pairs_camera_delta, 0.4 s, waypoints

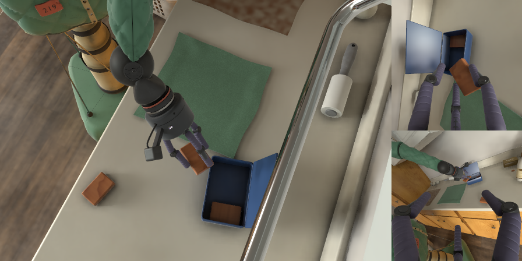R -473 -54 566, 99 5 16, 2 90 -43, 102. L 7 55 706, 49 70 52, -87 46 19, 54. Camera 802, -2 -34 -94

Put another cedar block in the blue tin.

R: position x=+0 y=+0 z=+0 rotation rx=-0.1 ry=+0.0 rz=+0.0 grip=+1 | L: position x=+71 y=+43 z=+5 rotation rx=-1.1 ry=-9.8 rz=-28.0 grip=-16
